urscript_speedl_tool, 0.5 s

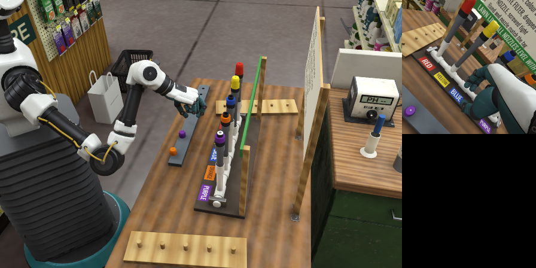R -59 724 942, 12 99 1, 99 -12 7, 26, tips 16 29 123, 23 70 125, 6 70 124, -10 40 64, -21 39 58. Base. Camera 906, -2 65 76, 100 3 0

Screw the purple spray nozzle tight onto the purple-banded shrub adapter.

speedl(in_tool([0.123, -0.078, 0.167, 0.17, 0.02, -0.34]), a=5)
rq_move(150)
set_thumb([-0.001, -0.016, 0.004])
set_index([0.001, 0.007, 0.001])
set_middle([0.000, 0.009, 0.003])
set_ring([0.001, 0.000, 0.002])
set_little([0.000, 0.001, 0.003])
set_base([0.000, 0.000, 0.000])
